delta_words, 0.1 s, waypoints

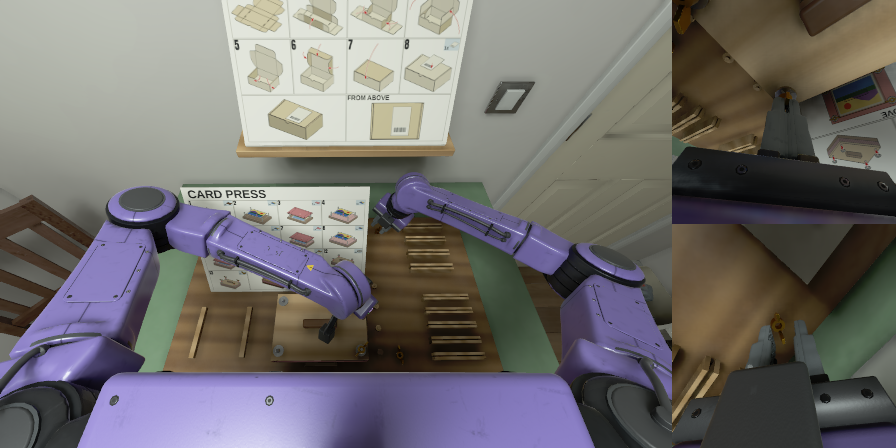R 134 655 415, -22 96 18, -74 -28 61, 23. L 56 610 182, 22 95 22, -72 0 70, 3. Base. Head 0 57. Camera 704, 0 84 54, 100 0 0

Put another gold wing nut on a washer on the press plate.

R down 6 near 2 L left 1 down 1 near 1 cw 15 close 3 B500500500 E504499
